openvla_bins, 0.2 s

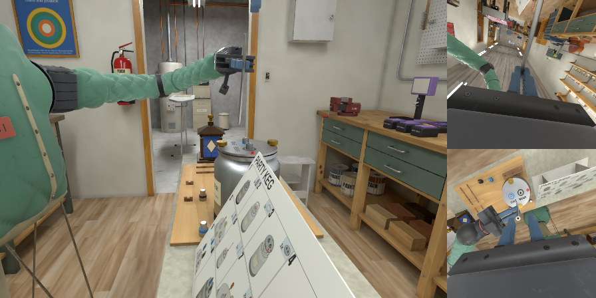R 75 -336 588, -1 96 27, -2 27 -96, 27. L 50 -216 649, 20 36 -91, 98 -2 20, 7. Base. Camera 1189, 1 -96 -27

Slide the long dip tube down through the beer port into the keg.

127 136 132 128 128 128 63 140 128 119 118 125 120 0 128 128 128
